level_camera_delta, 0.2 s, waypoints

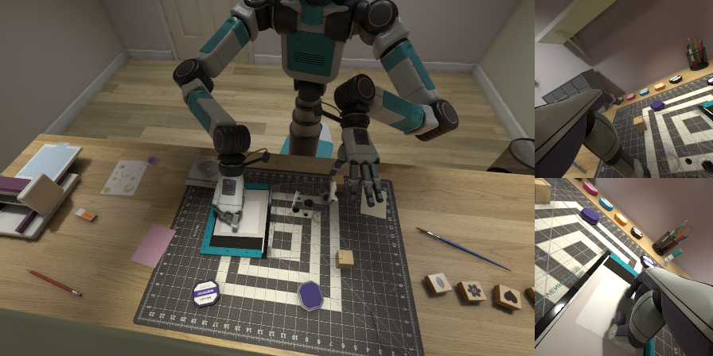R -100 625 338, 0 100 3, -14 3 -99, 12, tips 17 26 104, 18 69 105, 6 36 87, -8 32 79, -18 32 70. L 168 499 346, -16 91 -39, -17 36 92, 93, tips 16 15 121, 22 -113 115, 4 -149 98, -17 -142 92, -25 -53 106. Camera 1403, -3 80 60, 100 3 0

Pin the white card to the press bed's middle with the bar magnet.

R501460501500500500515t498490503i498511501m500500500r500500500l500500501 L500500499501501501500t500499500i500500500m500500501r500501501l500500500
